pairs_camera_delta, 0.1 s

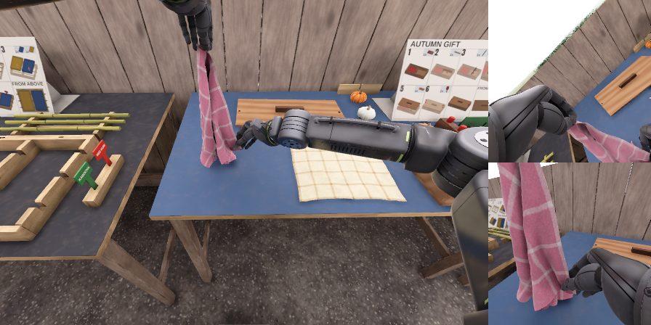R -25 -54 583, -67 54 50, -12 -75 65, 0, tips 11 35 106, 15 45 106, 3 44 107, -11 38 102, -23 39 92. L -76 -235 406, 0 49 87, -3 87 -49, 0, tips 13 -41 101, 17 -47 105, 3 -44 105, -10 -42 103, -23 -43 92. Base. Head 0 46. Camera 484, 0 -69 -72

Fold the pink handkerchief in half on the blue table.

R: position x=+0 y=+0 z=+0 thumb thumb_x=+4 thumb_y=+24 thumb_z=-10 index index_x=+1 index_y=-15 index_z=-6 middle middle_x=+1 middle_y=-8 middle_z=-4 ring ring_x=+0 ring_y=+0 ring_z=+0 little little_x=+0 little_y=+0 little_z=+0 | L: position x=+0 y=+0 z=+0 thumb thumb_x=+1 thumb_y=-8 thumb_z=-4 index index_x=-1 index_y=+9 index_z=-4 middle middle_x=+0 middle_y=+3 middle_z=-1 ring ring_x=+0 ring_y=+1 ring_z=+0 little little_x=+0 little_y=+0 little_z=+0
